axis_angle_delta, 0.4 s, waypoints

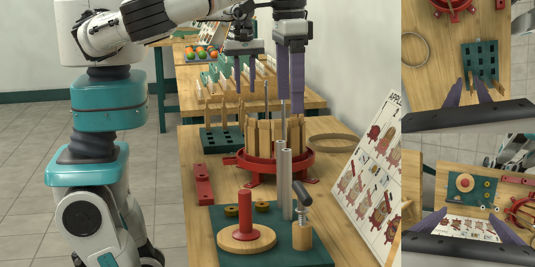R 450 -400 303, 0 0 -100, -1 100 0, 128. L 446 372 183, 0 0 -100, -100 -5 0, 36. Base. Camera 229 -1552 554, 3 97 -26, 100 -4 -5

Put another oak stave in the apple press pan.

right position: 0.0 0.0 0.0; rotation: -1.00 0.07 0.03 0.1
left position: -0.8 2.4 -6.9; rotation: 0.00 0.00 -1.00 2.0
base: 0.0 0.0 0.0
